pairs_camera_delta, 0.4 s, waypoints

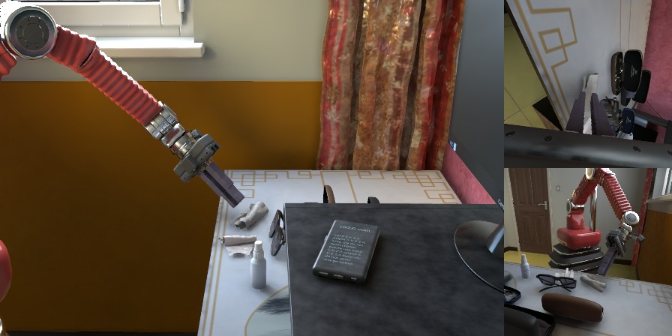R -40 78 1476, 70 71 -5, 56 -59 -58, 12. Camera 1441, -1 -92 -39

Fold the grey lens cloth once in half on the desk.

position x=-6 y=-33 z=-31 rotation rx=+7.1 ry=-7.2 rz=+17.1
